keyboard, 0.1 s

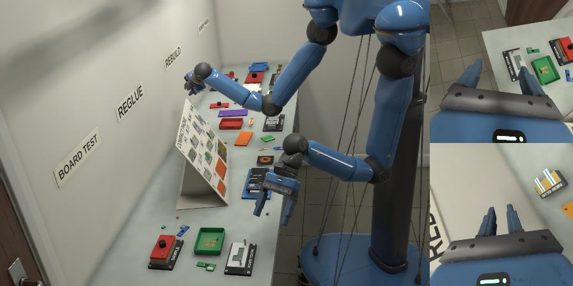R -204 713 1918, -38 60 71, 44 79 -43, 26. L 68 796 1024, -43 71 -56, -79 0 61, 80. Base. Camera 937, -6 46 88, 99 12 0

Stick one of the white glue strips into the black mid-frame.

R> f18 w9 i1 q2 l8
